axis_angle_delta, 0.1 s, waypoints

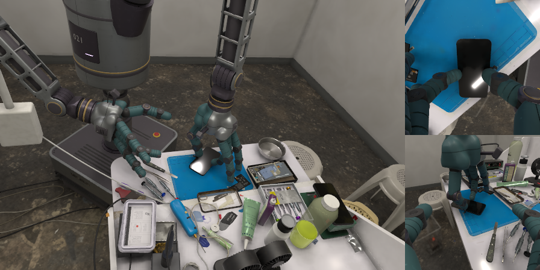R 313 495 110, -39 90 -17, 92 40 0, 170, tips 0 -101 232, 37 164 207, 0 97 235, -37 164 207. L 220 660 18, 6 2 -100, -6 -100 -3, 41, tips 0 34 232, 37 -126 232, 0 -35 234, -37 -124 232. Camera 922 880 789, -69 -25 -67, -47 87 16

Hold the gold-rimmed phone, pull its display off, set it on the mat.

right position: 0.0 0.0 0.0; gripper: 17.0; thumb: 0.0 0.0 0.0; index: 0.0 0.0 0.0; middle: 0.0 0.0 0.0; ring: 0.0 0.0 0.0
left position: 0.1 0.3 0.4; rotation: 0.33 -0.51 0.79 0.9; gripper: 2.6; thumb: 0.0 -0.8 -0.2; index: 0.0 0.2 0.1; middle: 0.0 1.0 -0.3; ring: 0.0 0.1 0.0
